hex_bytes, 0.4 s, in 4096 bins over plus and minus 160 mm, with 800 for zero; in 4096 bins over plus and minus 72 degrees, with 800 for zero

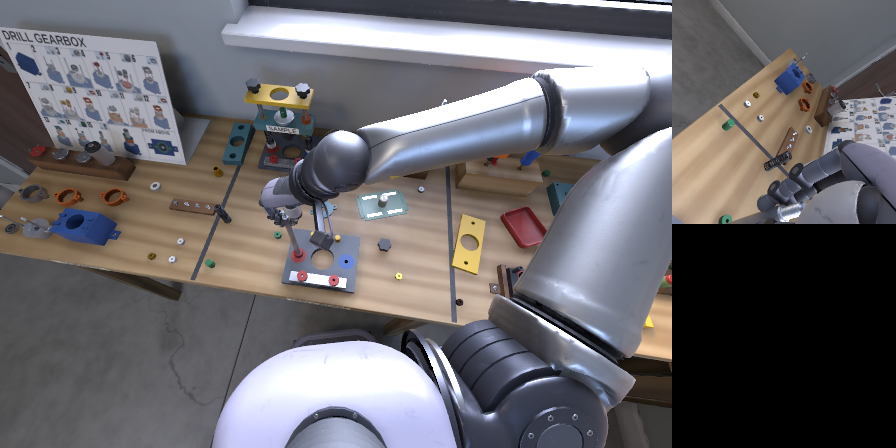R -91 421 223, -1 100 1, -96 -1 27, 4, tips 12 29 105, 20 45 106, 5 48 105, -9 35 51. Base. Head -6 63. Camera 617, 0 89 45, 100 0 0

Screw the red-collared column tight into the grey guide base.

8218097F2800800800FFF80D8827D67FB7DA7F38007D07E58017F37F9800800800800800
